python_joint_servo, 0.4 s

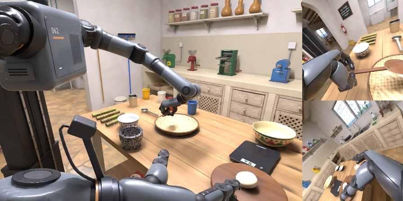R joints -17 27 27 99 -84 50 -160, 505 -381 357, 49 84 -23, 84 -53 -16, 96, tips 17 -13 122, 29 106 123, 6 107 125, -18 107 121. L joints 59 42 -83 66 97 -108 -146, 479 309 152, -16 21 -96, 98 -8 -18, 0, tips 17 -34 108, 25 -56 109, 6 -45 64, -14 -42 56. Torso joints 907. Camera 451 -614 563, -6 94 -33, 100 6 -2
right.servo_j([-0.299, 0.471, 0.464, 1.727, -1.462, 0.866, -2.791])
right.gripper.move(0.096)
right.move_thumb(0.017, -0.013, 0.122)
right.move_index(0.029, 0.106, 0.123)
right.move_middle(0.006, 0.107, 0.125)
right.move_ring(-0.018, 0.107, 0.121)
left.servo_j([1.031, 0.733, -1.444, 1.153, 1.688, -1.888, -2.549])
left.gripper.move(0.000)
left.move_thumb(0.017, -0.034, 0.108)
left.move_index(0.025, -0.056, 0.109)
left.move_middle(0.006, -0.045, 0.064)
left.move_ring(-0.014, -0.042, 0.056)
torso.move(0.907)

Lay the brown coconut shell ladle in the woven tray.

left.servo_j([1.007, 0.733, -1.578, 1.234, 1.445, -1.797, -2.669])
left.move_thumb(0.019, -0.042, 0.105)
left.move_index(0.024, -0.049, 0.105)
left.move_ring(-0.013, -0.042, 0.056)
